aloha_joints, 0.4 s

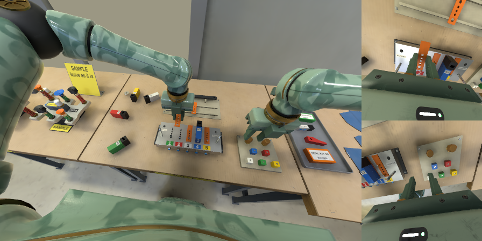R joints 112 55 -108 131 119 -95 103, 380 -214 126, 1 0 -100, 1 -100 0, 34. L joints 113 18 -116 102 121 -78 101, 455 57 93, 1 0 -100, -1 -100 0, 21. Torso joints 292. Base. Camera 156 9 497, 57 7 -82, 13 -99 0
[1.980, 0.312, -2.032, 1.788, 2.116, -1.364, 1.768, 0.19, 1.948, 0.959, -1.882, 2.286, 2.074, -1.657, 1.802, 0.31, 0.292, 0.000, 0.000, 0.000]

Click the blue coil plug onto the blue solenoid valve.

[1.974, 0.271, -2.052, 1.890, 2.045, -1.310, 1.897, 0.00, 1.825, 1.113, -1.921, 2.293, 1.900, -1.608, 1.665, 0.31, 0.292, 0.000, 0.000, 0.000]
